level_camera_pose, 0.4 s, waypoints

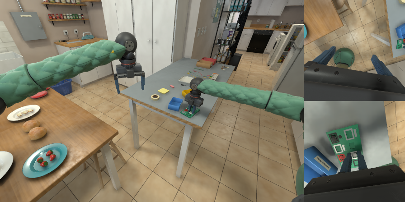R 278 568 717, 0 100 0, 69 0 -72, 18. L -105 310 568, 0 100 0, 95 0 30, 110. Camera 589, 0 56 83, 100 0 0
R570642429500600500569500428018 L474577392500600500595500530110

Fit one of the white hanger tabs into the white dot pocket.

R568627429500600500569500427018 L474578392500600500595500530110
